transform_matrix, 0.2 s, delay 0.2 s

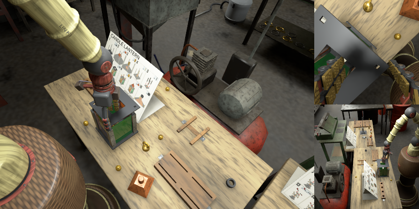R 388 -51 222, -1 -2 -100, -83 -56 2, 83. Camera 139 -424 863, 51 34 -79, 61 -79 6
matrix: 0.561 -0.828 -0.008 0.388 -0.828 -0.561 -0.018 -0.051 0.010 0.017 -1.000 0.222; gripper: 0.083

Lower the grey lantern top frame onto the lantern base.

matrix: 0.561 -0.828 0.001 0.382 -0.828 -0.561 -0.001 -0.043 0.002 0.000 -1.000 0.203; gripper: 0.074
